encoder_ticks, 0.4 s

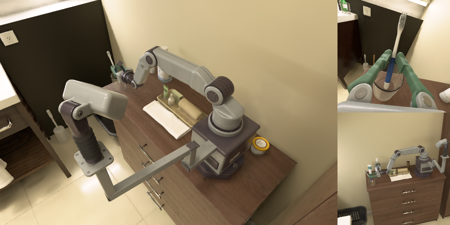R joints -9 83 70 9 -57 -3, 691 80 132, 99 2 -11, 2 -100 -1, 11. Camera -271 493 832, 53 -44 -73, -64 -77 0
1945,2996,2841,2153,1400,2009,11

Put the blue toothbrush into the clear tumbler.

1944,3037,2814,2154,1385,2015,9
